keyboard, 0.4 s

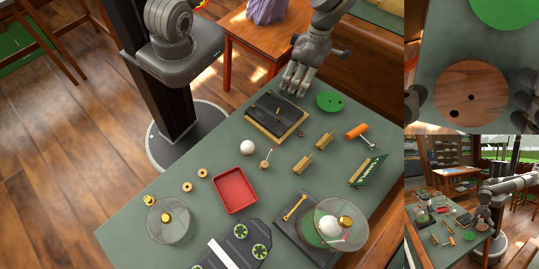R 285 608 536, -1 100 -2, -54 -2 -84, 105, tips 0 -65 176, 30 62 178, 0 62 178, -30 62 178. Base. Camera 1501, -7 88 48, 100 8 0

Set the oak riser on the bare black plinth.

> s1 x24 thumb 0 14 0 index 0 -12 0 middle 0 -13 0 ring 0 -13 0
